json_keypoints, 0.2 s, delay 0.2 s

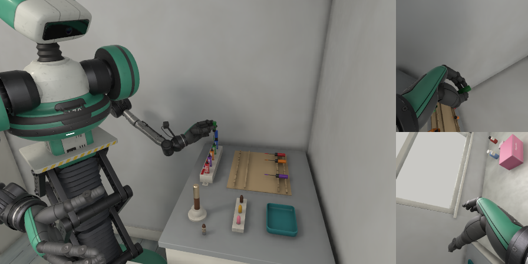R 535 -148 302, 59 79 17, 79 -53 -30, 96, tips 15 -12 123, 21 106 124, 4 106 125, -13 107 122, -28 104 102. L 219 514 167, 84 47 26, 50 -86 -9, 10, tips 15 -33 124, 23 -59 125, 6 -58 125, -11 -43 56, -22 -42 51. Base. Camera 896 -253 610, -65 64 -42, 72 70 -4
{"right": {"points": [464.6, -242.7, 281.0, 489.3, -117.6, 319.6, 581.4, -178.6, 284.2], "thumb": [15.0, -11.9, 123.1], "index": [21.1, 105.6, 124.2], "middle": [3.9, 106.2, 125.3], "ring": [-12.6, 106.7, 121.6], "little": [-28.1, 104.4, 102.2]}, "left": {"points": [117.3, 458.1, 135.3, 226.2, 501.2, 165.6, 210.9, 527.3, 168.2], "thumb": [15.2, -33.2, 123.7], "index": [23.3, -59.4, 125.3], "middle": [6.1, -57.9, 125.1], "ring": [-10.6, -42.6, 55.8], "little": [-22.0, -41.9, 51.1]}, "base": [0.0, 0.0, 0.000]}

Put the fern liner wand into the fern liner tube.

{"right": {"points": [464.7, -242.9, 280.6, 489.4, -117.7, 319.1, 581.5, -178.8, 283.7]}, "left": {"points": [117.3, 457.8, 123.3, 222.0, 504.7, 159.8, 211.9, 521.8, 161.4], "thumb": [15.2, -43.2, 120.7], "index": [22.8, -53.9, 123.4], "middle": [6.1, -52.9, 123.1], "ring": [-10.3, -42.7, 55.7], "little": [-21.3, -41.1, 51.9]}, "base": [0.0, -0.1, 0.000]}
